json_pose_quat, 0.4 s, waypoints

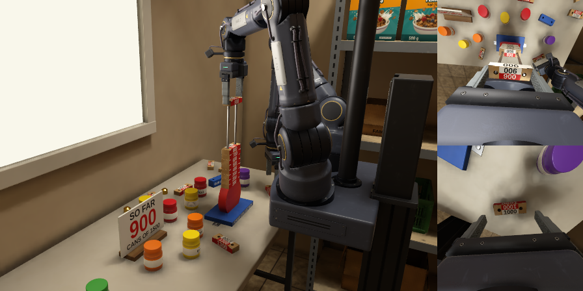R 280 -227 72, 0 0 -100, 57 -82 0, 107. L 361 2 423, 0 0 -100, 0 -100 0, 89. Base. Camera -144 1068 626, 44 -85 -30, -88 -47 1
{"right": {"position": [0.280, -0.227, 0.072], "rotation": [0.001, -0.954, -0.301, 0.000], "gripper": 0.107}, "left": {"position": [0.361, 0.002, 0.423], "rotation": [0.000, -1.000, -0.002, -0.001], "gripper": 0.089}, "base": [0.000, 0.000, 0.000]}

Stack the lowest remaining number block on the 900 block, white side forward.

{"right": {"position": [0.280, -0.227, 0.022], "rotation": [0.001, -0.954, -0.301, -0.001]}, "left": {"position": [0.359, 0.001, 0.389], "rotation": [-0.001, -0.990, -0.002, -0.142], "gripper": 0.084}}
